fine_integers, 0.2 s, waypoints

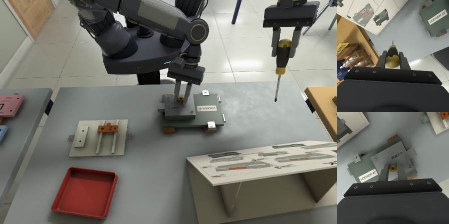R 481 25 76, 34 -26 -90, -61 -79 0, 23. L 530 309 241, 38 6 -92, -75 -57 -34, 33. Base. Camera 870 -126 582, -56 15 -82, 28 96 -2
48053,2477,7576,27801,-9418,6203,2286,52992,30939,24052,-25528,13213,-4616,3317,0,0,0

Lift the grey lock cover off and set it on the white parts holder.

48038,2557,7590,27816,-9416,6236,36,52993,30942,24076,-25522,13210,-4625,2356,12,-19,-2
